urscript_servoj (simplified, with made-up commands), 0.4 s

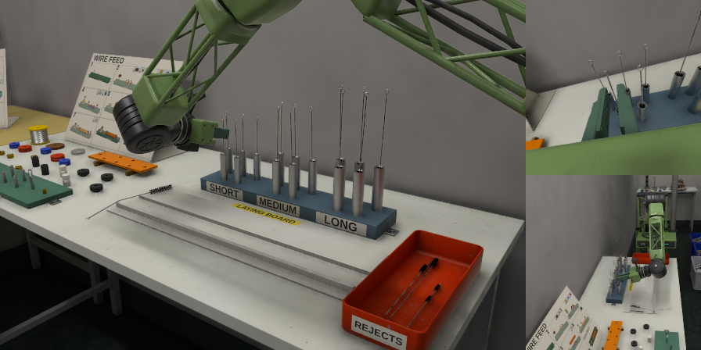R joints -6 58 76 -75 82 133, 1035 -135 920, 2 -96 -28, -100 -2 0, 14. Torso joints 562. Base. Camera 292 669 1206, 58 -74 -33, -79 -62 -1
servoj([-0.0989, 1.0082, 1.3180, -1.3055, 1.4318, 2.3205])
rq_move(221)
set_torso([0.562])
set_base([0.000, 0.000, 0.0000])

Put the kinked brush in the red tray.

servoj([-0.1220, 1.0032, 1.3168, -1.3044, 1.4164, 2.1726])
set_base([0.000, 0.000, -0.0002])
